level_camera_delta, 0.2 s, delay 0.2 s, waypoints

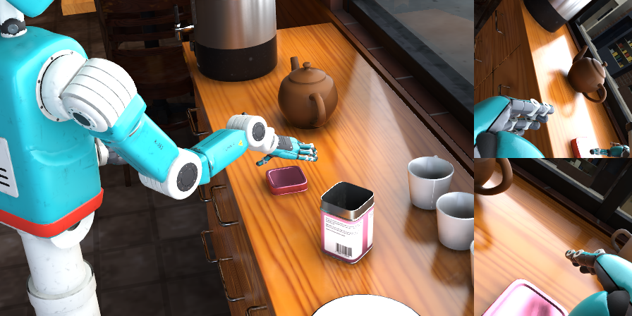R 47 753 1266, -2 90 43, 98 -7 19, 63, tips 10 -25 70, 14 87 72, 3 88 70, -8 88 68, -21 83 54. L -214 669 1222, 100 -8 -2, -5 -43 -90, 63, tips 10 8 81, 14 -69 82, 3 -70 83, -8 -70 80, -19 -69 68. Camera 808, -3 51 86, 100 7 0

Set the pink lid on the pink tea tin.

R500535500t500500500i500501497r500500500l500500500 L500501500
